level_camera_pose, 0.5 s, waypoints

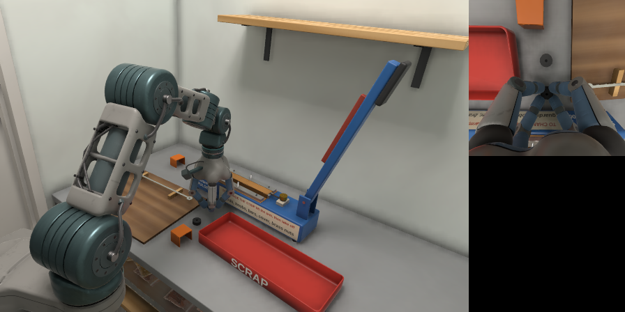R -35 544 787, 1 100 0, -8 0 100, 18, tips 0 -19 156, 19 0 156, 0 19 157, -19 0 157. Base. Camera 587, 3 44 90, 100 -6 0
R491636447501600500492500600018t500500500i500500500m500500500r500500500 B500500500

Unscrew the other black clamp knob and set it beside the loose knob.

R490642445500600500492500600003t500505498i491500496m500490495r509500496
